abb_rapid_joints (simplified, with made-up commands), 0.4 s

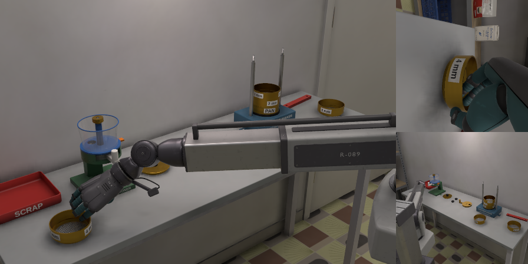R joints -27 85 211 30 -37 -95, 789 420 32, 68 0 -73, 0 100 -1, 12, tips 16 36 120, 21 63 122, 4 63 122, -12 63 119, -28 65 108. Torso joints 503. Camera -3 1144 765, 47 -77 -44, -85 -52 0
MoveAbsJ [-26.6,84.7,210.9,29.9,-36.6,-95.0], v10, fine, tool0;
g_MoveTo 12.4;
Set_thumb [15.7,35.7,120.3];
Set_index [21.2,63.4,122.3];
Set_middle [3.8,62.8,122.3];
Set_ring [-12.4,63.0,119.4];
Set_little [-27.8,64.8,107.7];
Set_torso [503.4];

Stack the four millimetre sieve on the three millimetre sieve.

MoveAbsJ [-26.5,84.1,212.0,30.2,-36.2,-95.5], v20, fine, tool0;
g_MoveTo 13.7;
Set_thumb [15.5,33.0,122.0];
Set_index [21.1,62.9,123.5];
Set_middle [3.7,62.7,123.6];
Set_ring [-12.4,62.7,119.5];
Set_little [-27.8,64.6,107.7];
